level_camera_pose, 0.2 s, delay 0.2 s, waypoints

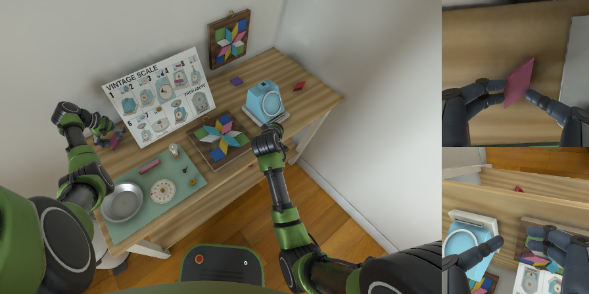R 181 730 479, -3 90 42, -68 29 -68, 33, tips 0 -26 130, 12 25 131, -12 25 131. L -489 802 511, 0 100 0, 90 0 44, 28, tips 0 23 128, 12 -22 130, -12 -22 130. Base. Camera 1621, 0 86 51, 100 0 0
R545682370497590542432529432033t500500500i500500500m500500500 L378701378500600500590500544028t500500500i500500500m500500500 B500500500

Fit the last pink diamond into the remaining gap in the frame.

R545682370496590542432529432033 L378699378500600501589500545013t500496499i500504499m500504499
